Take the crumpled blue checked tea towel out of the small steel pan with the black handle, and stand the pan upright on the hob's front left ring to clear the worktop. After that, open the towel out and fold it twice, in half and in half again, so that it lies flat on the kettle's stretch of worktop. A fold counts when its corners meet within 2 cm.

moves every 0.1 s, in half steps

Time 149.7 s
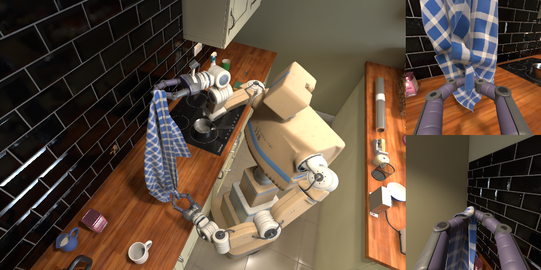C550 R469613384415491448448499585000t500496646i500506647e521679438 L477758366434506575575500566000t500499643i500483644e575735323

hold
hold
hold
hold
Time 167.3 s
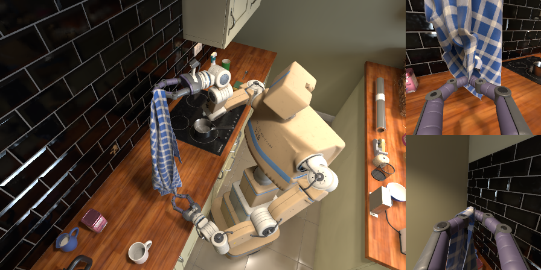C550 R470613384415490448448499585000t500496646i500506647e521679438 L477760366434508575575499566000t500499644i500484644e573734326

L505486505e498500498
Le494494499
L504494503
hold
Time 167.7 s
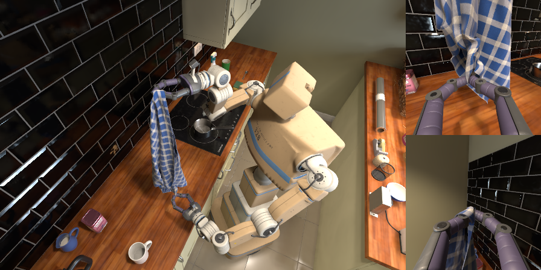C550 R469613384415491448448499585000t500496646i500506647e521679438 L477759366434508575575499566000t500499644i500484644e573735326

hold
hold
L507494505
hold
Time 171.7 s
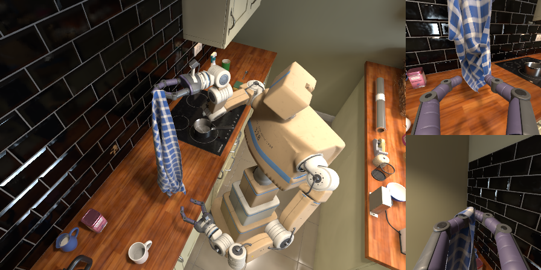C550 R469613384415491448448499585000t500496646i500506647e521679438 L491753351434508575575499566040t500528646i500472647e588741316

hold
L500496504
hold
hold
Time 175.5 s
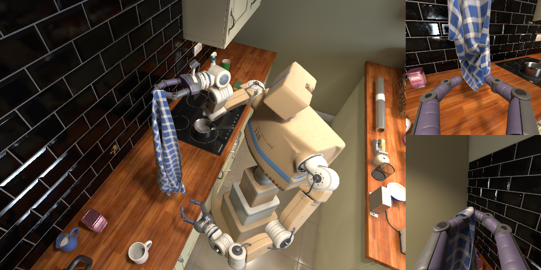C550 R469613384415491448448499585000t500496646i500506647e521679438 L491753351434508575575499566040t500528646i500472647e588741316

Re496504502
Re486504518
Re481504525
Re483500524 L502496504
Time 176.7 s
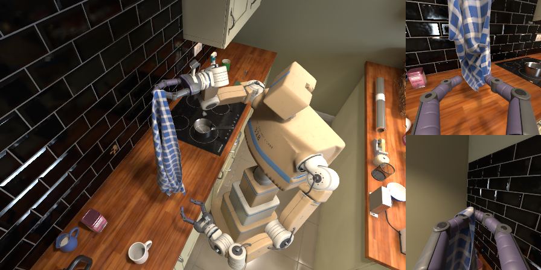C550 R470613384415490448448499585000t500496646i500506647e514674450 L491753351434508575575499566039t500528646i500472647e588741316

R503496506498486500500e494496513 L514496512t500493498i500511497
R503496506498478500500 L516494518498502500500t500497499i500505499
R501498506498476500500 L519494520t500493499i500510498
R501498506498476500500 L519494520500502500500t500503502i500495502
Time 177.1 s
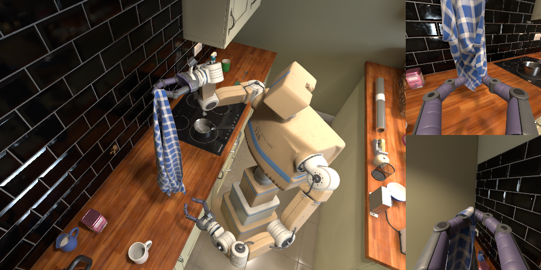C550 R470613384424489436436500577000t500496645i500507647e514675451 L494753354435509575576499566024t500521644i500481645e590744317

R501496506498476500500 L521494520500502500500
R503494506498476502500 L521494520500504500500e512506497
R503494506496476502500 L521494520e513504492
R501496506496476500500e492502515 L519494520498502500500t500501500
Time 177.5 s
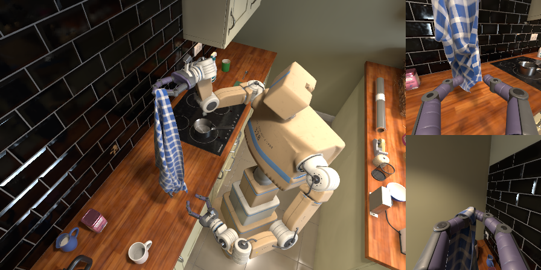C550 R470612384436487424424500565000t500496645i500507647e514677450 L497752357436509577577499564035t500526646i500474647e594746317

R501496506498476500500 L519494520498502500500
R501496506498476502500 L519494520
R503494506496476502500 L519494520500504500500
R503496506496476500500 L520496518
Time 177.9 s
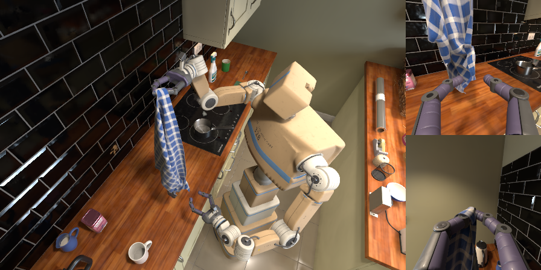C550 R470612384450485415414501550000t500496645i500507648e512676453 L501752361438510578578499563035t500526646i500474647e597748318

R501494506498478500500 L520496518
R500496504498478502500 L521496520498502500500
R502496504498476502500 L519494520498504500500
R500496504498478500500 L518494518
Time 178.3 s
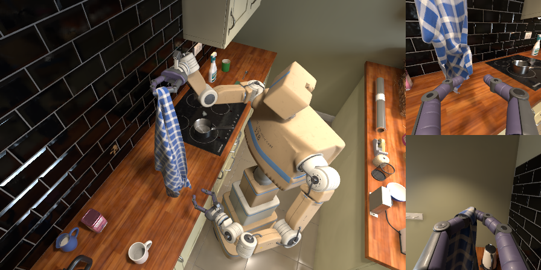C550 R470612384465484408407500536000t500496645i500507648e512674456 L505751364439510578579500561035t500526646i500474647e600750319

R500496504498480500500 L516494514
R502498504498486502500 L511496511
hold
R504496501
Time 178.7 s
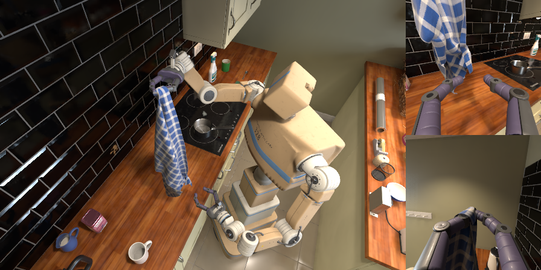C550 R470611384473483405404500528000t500496645i500507648e511671458 L506751366439510579579500561035t500526646i500474647e601751320

hold
hold
R504498503
hold
hold
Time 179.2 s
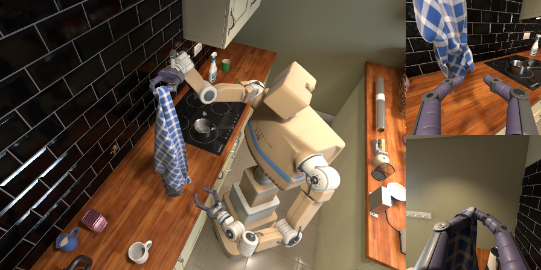C550 R470611384472483405404500528000t500496645i500507648e511671458 L506751366439510579579500561035t500526646i500474647e601751320

L502498500
hold
hold
hold
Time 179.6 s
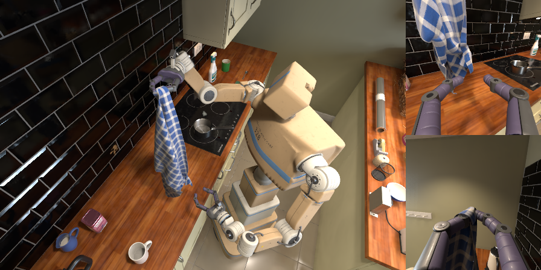C550 R470611384472483405404500528000t500496645i500507648e511671458 L506751365439510579579500561035t500526646i500474647e601751320

hold
hold
hold
hold
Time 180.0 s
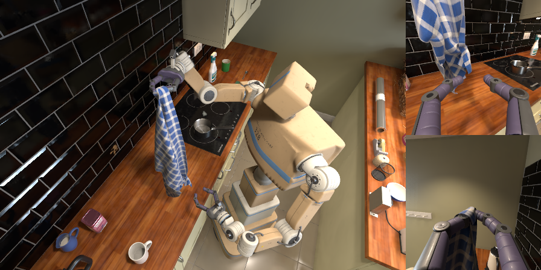C550 R470611384472483405404500528000t500496645i500507648e511671458 L506751365439510579579500561035t500526646i500474647e601751320

hold
hold
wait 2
L500496504t500498500i500501500
L492498513t500496499i500505499
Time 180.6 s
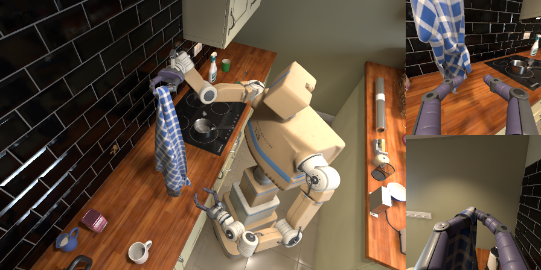C550 R470611384472483405404500528000t500496645i500507648e511671458 L506751365439510579579500561035t500526646i500474647e601751320

L481498523t500489497i500515496
L473498529t500496499i500506499
L471496530t500490497i500514496
L473498529t500504502i500494502
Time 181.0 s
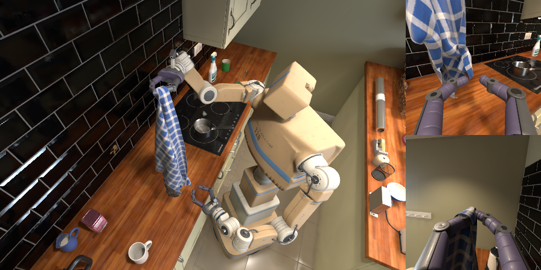C550 R470611384472483406404500528000t500496645i500507648e511671458 L501751370439510579579500561017t500518644i500484645e596750323

L475498527
L475498527
L479498525
L488496516t500501500
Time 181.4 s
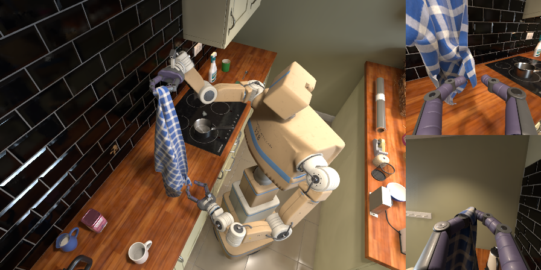C550 R470611384472483406404500528000t500496645i500507648e511671458 L495752376439510579579500561027t500522646i500479646e591749326

hold
hold
hold
hold
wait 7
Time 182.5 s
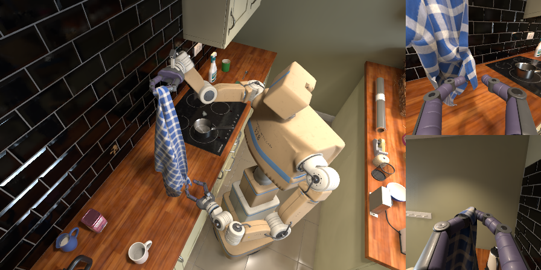C550 R470611384472483405404500528000t500496645i500507648e511671458 L494752376439510579579500561028t500523646i500478646e591749326

L495498509t500495500i500504500
L490500517
Lt500495500i500505500
Lt500495500i500505500
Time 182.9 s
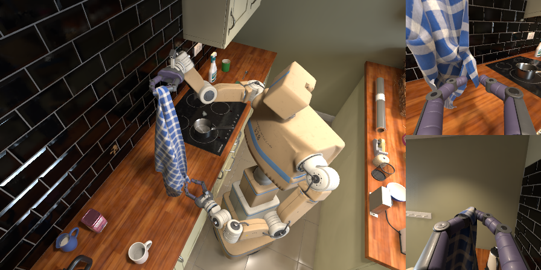C550 R470611384472483406404500528000t500496645i500507648e511671458 L493752379439510579579500561019t500517646i500482646e589749328

Lt500495500i500504500
Lt500495500i500505500
Lt500495500i500505500
L502496502t500495500i500505500
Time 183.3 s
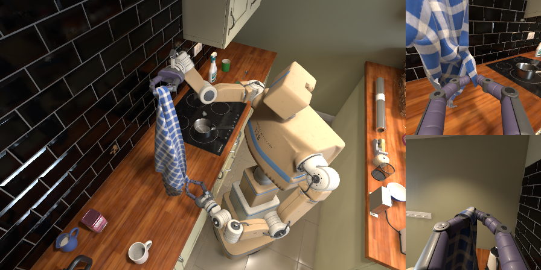C550 R470611384472483405404500528000t500496645i500507648e511671458 L493752378439510579579500561007t500511646i500487647e589749328

Lt500495500i500505500
Lt500495500i500505500
Lt500495500i500505500
Lt500495500i500505500
Lt500494499i500506499
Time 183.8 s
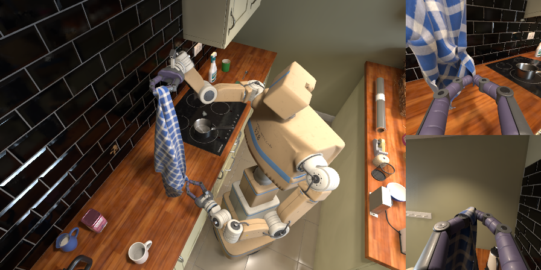C550 R470611384472483405404500528000t500496645i500507648e511671458 L493752379439510579579500561000t500506647i500491648e589749328

Li500507499
Lt500497499i500504499
Lt500488494i500518491
Lt500479488i500531481
Lt500472482i500540472
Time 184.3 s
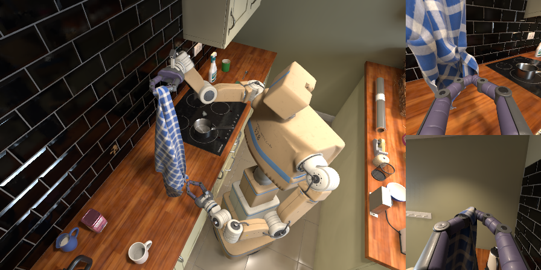C550 R470611384472483405404500528000t500496645i500507648e511671458 L493752379439510579579500561000t500503646i500493647e589749328

Lt500474484i500537474
Lt500475484
hold
hold
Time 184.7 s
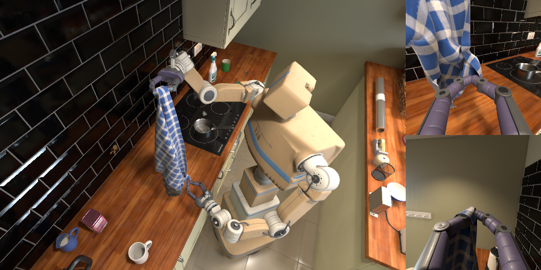C550 R470611384472483405404500528000t500496645i500507648e511671458 L493752379439510579579500561000t500503646i500493647e589749328

hold
hold
hold
hold
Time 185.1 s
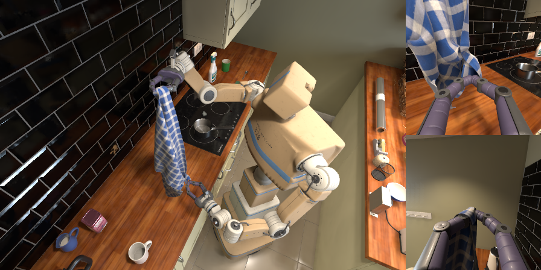C550 R470611384472483405404500528000t500496645i500507648e511671458 L493752379439510579579500561000t500503646i500493647e589749328

hold
L508496499
L514496496t500486490i500526483
L517496494t500506498i500502495
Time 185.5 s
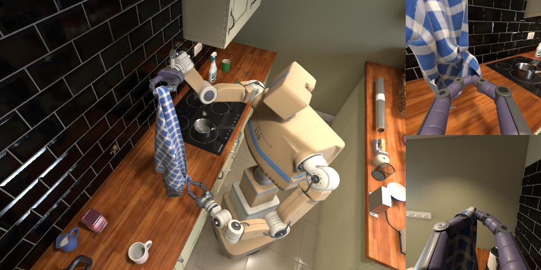C550 R470611384472483405404500528000t500496645i500507648e511671458 L494752378439510579579500561000t500503646i500493647e590749327

L517496494t500517500i500484499
L512496497500502500500t500517501i500482501
L506496501t500517502i500483502
hold
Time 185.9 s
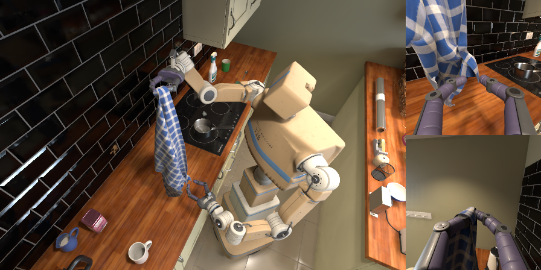C550 R470611384472483405404500528000t500496645i500507648e511671458 L496752377440510579579500561025t500521646i500479647e592750327

Lt500505500
hold
hold
hold
hold
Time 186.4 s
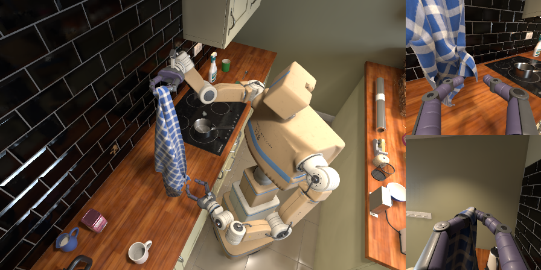C550 R470611384472483405404500528000t500496645i500507648e511671458 L496752377440510579580500561034t500526646i500475647e592750327

hold
hold
L503500510500488500500t500498499i500503499
L502502518500478500500t500489497i500515495
L501502522500472500500t500497499i500504499
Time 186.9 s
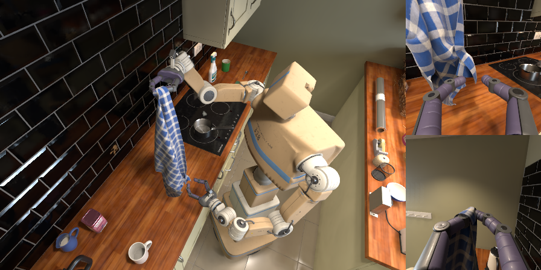C550 R470611384472483405404500528000t500496645i500507648e511671458 L495752379432511573573500568021t500520644i500482644e596753330

L498500520500472500500t500489497i500516495
L495500521500482500500t500502502i500496503
L493500521500492500500t500495500i500507499
L489500522t500505502i500492503
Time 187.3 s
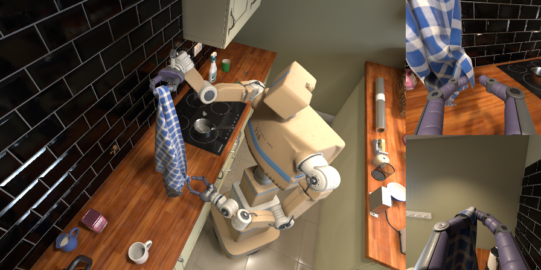C550 R470611384472483405404500528000t500496645i500507648e511671458 L494753383425511565565500576014t500517645i500486645e600757339

L487500522t500503501
L487500522
L489500522i500497501
L494498515
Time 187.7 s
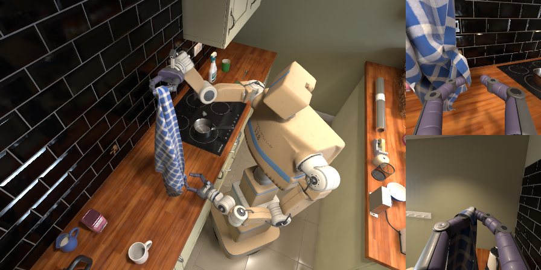C550 R470611384472483406404500528000t500496645i500507648e511671458 L490754387425511565565500576023t500520646i500480646e598757342

hold
hold
hold
hold
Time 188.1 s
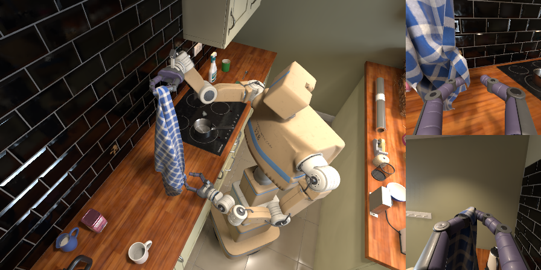C550 R470611384472483406404500528000t500496645i500507648e511671458 L490753388425511565565500576024t500520646i500480647e597756342

hold
L504496498
hold
hold
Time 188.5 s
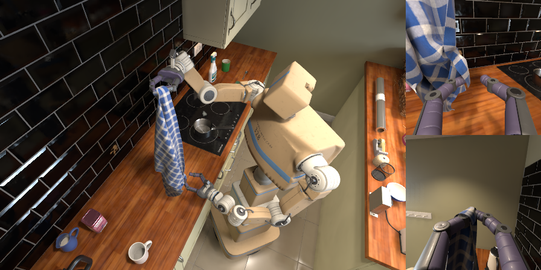C550 R470611384472483406404500528000t500496645i500507648e511671458 L490753387425511565565500576024t500520646i500480647e597756342

L502498500
hold
hold
hold
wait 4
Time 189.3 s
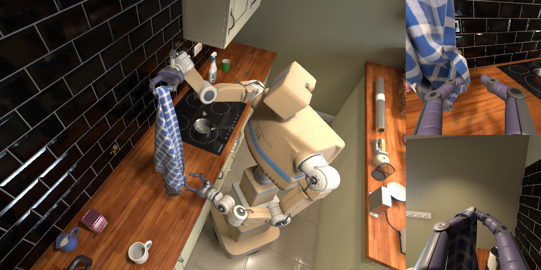C550 R470611384472483406404500528000t500496645i500507648e511671458 L490753387425511565565500576024t500520646i500480647e597756342

L500496504500492502500t500495500i500505500
L499496504500486502500
L497498506500484500500i500505500
L497498504500484500500t500495500i500505500
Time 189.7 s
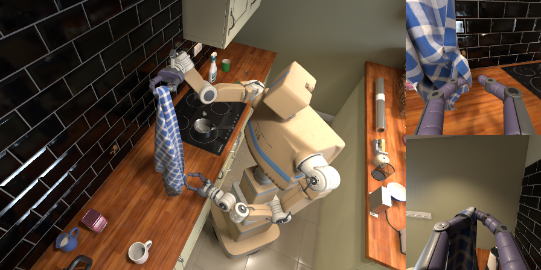C550 R470611384472483406404500528000t500496645i500507648e511671458 L489753388420510559559500581015t500516646i500484647e600758346

L497498504500484500500t500495500i500505500
L499498504500484500500i500505500
L500498502t500495500i500505500
L502496500500496500500t500495500i500505500
